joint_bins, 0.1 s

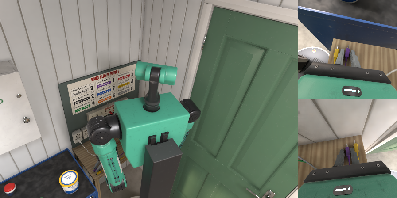R joints 6 -1 -12 71 -43 -76 93, 525 -300 17, 21 -63 -74, -94 -34 1, 22. L joints -11 -9 -6 86 -48 -96 120, 320 267 16, -22 63 -74, 94 34 1, 22. Torso joints 931. Base. Camera -586 339 1342, 72 -36 -59, -39 -92 9

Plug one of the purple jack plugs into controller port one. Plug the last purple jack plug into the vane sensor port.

128 128 128 128 128 128 128 0 128 128 128 128 128 128 128 0 128 128 128 128
